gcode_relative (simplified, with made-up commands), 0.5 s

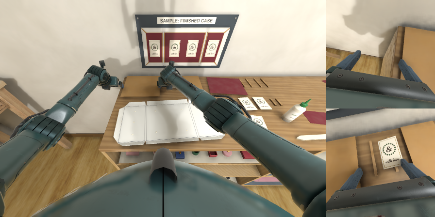R 718 -41 23, 62 -9 -78, -1 -99 10, 109. L 713 312 26, 61 10 -79, 1 -99 -12, 109. Base. Head 0 48. Camera 108 0 487, 67 0 -74, 0 -100 0

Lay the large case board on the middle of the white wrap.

T1 G91 G1 X-21.4 Y-13.5 Z33.7 A0.0 B0.0 C0.3 S110.0
T2 G91 G1 X-22.6 Y-14.3 Z35.0 A0.0 B0.0 C0.0 S110.0
